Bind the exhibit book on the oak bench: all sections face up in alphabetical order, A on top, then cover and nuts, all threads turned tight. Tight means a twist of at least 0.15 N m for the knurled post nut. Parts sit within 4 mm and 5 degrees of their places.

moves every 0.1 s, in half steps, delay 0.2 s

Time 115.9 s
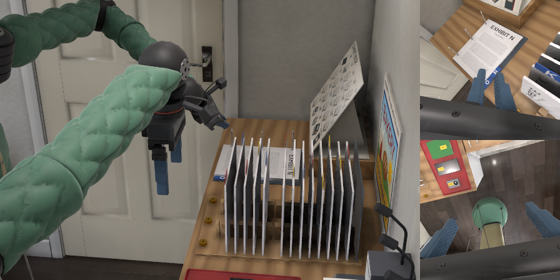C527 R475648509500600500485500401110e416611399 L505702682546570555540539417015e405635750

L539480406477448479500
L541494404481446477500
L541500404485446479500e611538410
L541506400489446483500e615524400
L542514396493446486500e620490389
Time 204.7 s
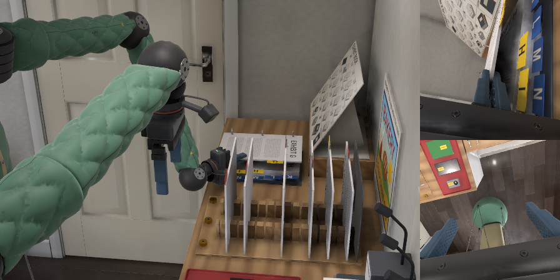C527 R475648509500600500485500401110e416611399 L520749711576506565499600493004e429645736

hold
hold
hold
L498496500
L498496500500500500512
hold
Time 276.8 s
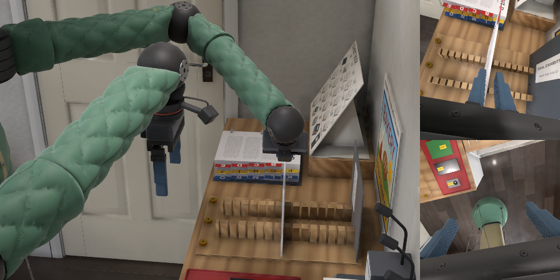C527 R475648509500600500485500401110e416611399 L542701622508576564599501487014e471626691

L500498498
L500498500
hold
hold
L496498500
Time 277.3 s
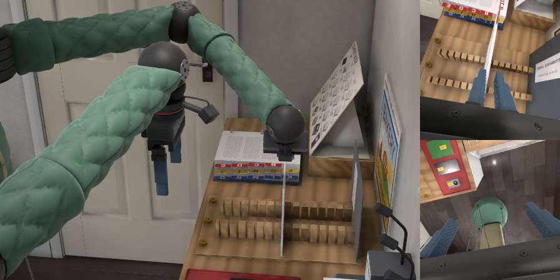C527 R475648509500600500485500401110e416611399 L543701622508576564599501487014e471626690

hold
L498500500
R498498500 L498508500
L498520500
L498538502500500498500
L498552502
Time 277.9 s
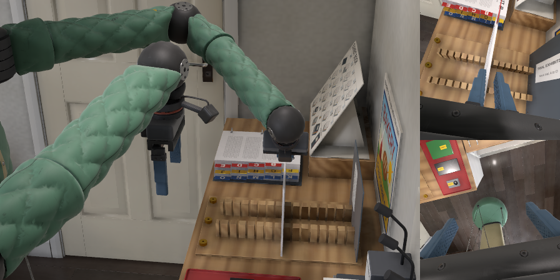C527 R475648509500600500485500401110e416611399 L543702622508576564599501487014e471626691

L496556502
L496546500498500500500e511526477
L496530500
L498514500
hold
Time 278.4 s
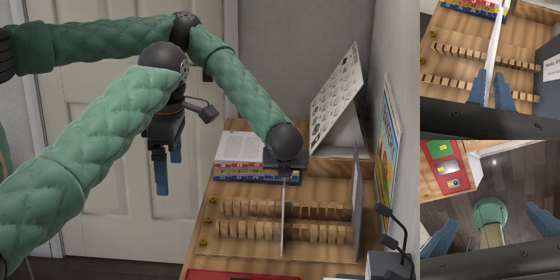C527 R475648509500600500485500401110e416611399 L543714623508576564599500487014e472633689

L498498500
L498498500500500500486
L498498500
hold
hold
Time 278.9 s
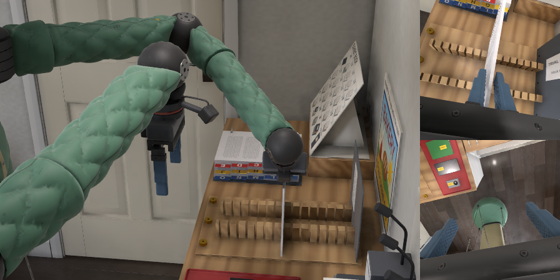C527 R475648509500600500485500401110e416611399 L543716623508577564599500487014e472633689

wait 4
L496494500
hold
hold
hold
L498478500
L498454500
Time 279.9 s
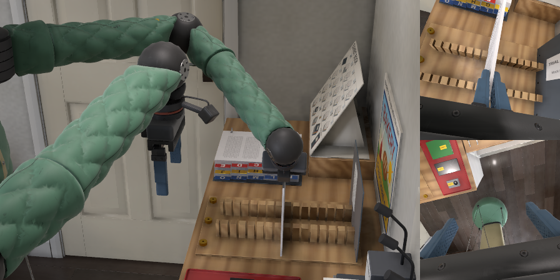C527 R475648509500600500485500401110e416611399 L542716623508577563599500487004e472633689

L498420500
Re508506506 L496394504e504438496
L499384516e498416502
L501382526e494426506
L502382544e485442519
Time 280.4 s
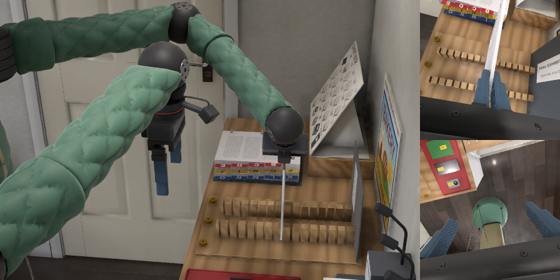C527 R475648509500600500485500401110e416611399 L542700624508577563599500487004e471626691

L505370562e476444531
L508368578e468450540
L506370578e468452536
L501382582502506502500e464438534
L490406581502516508500e458416530
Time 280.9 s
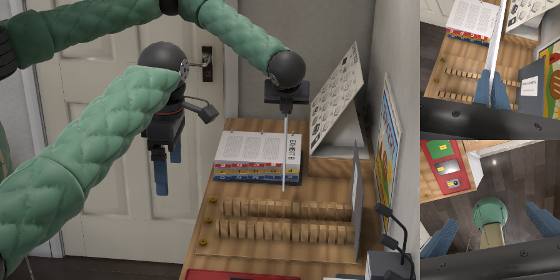C527 R475648509500600500485500401110e416611399 L544669638508577563599500487004e463609701

L478440581507528516500e454428533
L468470580509538524500e456466538
L462496578514544531500e460498542
L462508576516544535500e466502536
L464514572520542537500
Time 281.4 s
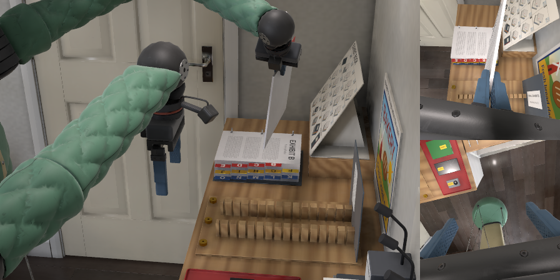C527 R475648509500600500485500401110e416611399 L540653659513576564593514465004e449593715

L464518572522542537500
L464520570526542533500
L462526572530544530500
L464532572532542528500
L464538572532542528500
